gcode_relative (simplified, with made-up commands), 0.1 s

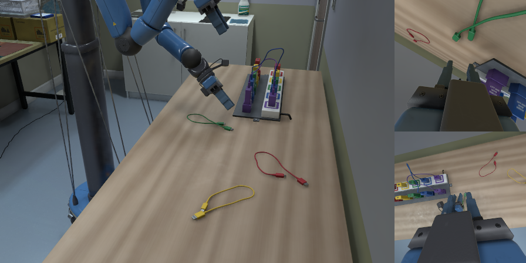R 521 -197 1214, 55 1 -83, 0 -100 -1, 30. L 549 -155 926, 71 -23 -67, -4 93 -36, 37. Base. Camera 725 -1372 1478, -21 85 -48, 97 24 0

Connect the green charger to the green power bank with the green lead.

T2 G91 G1 X-0.2 Y-7.1 Z-4.0 A2.7 B-0.5 C-3.2 S36.6
